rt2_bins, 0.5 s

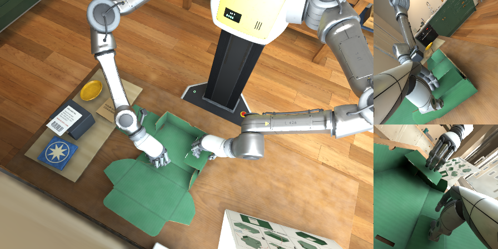R 672 -67 32, 18 17 -97, 11 98 19, 14, tips 16 29 122, 18 72 123, 7 47 79, -11 43 71. L 576 87 90, 14 -8 -99, 6 100 -7, 31, tips 14 -26 134, 24 -73 135, 6 -73 135, -11 -69 131. Base. Camera 952 109 989, -45 -14 -88, -44 89 9

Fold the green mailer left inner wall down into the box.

0 131 131 120 128 138 127 220 128 128 128 128 128 128 128 128 128 128 128 128 128 128 128 128 128 128 218 128 128 128 128 128 128 128 128 128 128 128 128 128 128 128
